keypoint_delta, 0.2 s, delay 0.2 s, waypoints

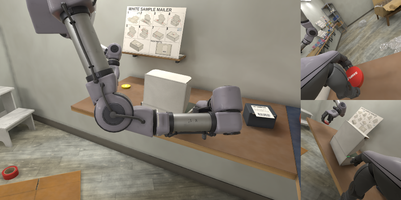R 193 409 665, -1 98 20, -8 -21 98, 96, tips 15 -12 123, 26 106 124, 5 106 125, -11 40 66, -27 38 60. L -215 432 1034, 0 100 0, 10 0 99, 55, tips 15 -11 124, 24 -81 125, 5 -80 125, -12 -42 56, -28 -40 51. Base. Camera 1350, 1 42 91, 100 -2 0

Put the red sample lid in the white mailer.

R501500501500500499498499499t500500500i500499500m500500500r500500500l500500500 L605496513498500485502500515t501480497i499512499m500510498r500501500l500500500 B500500500
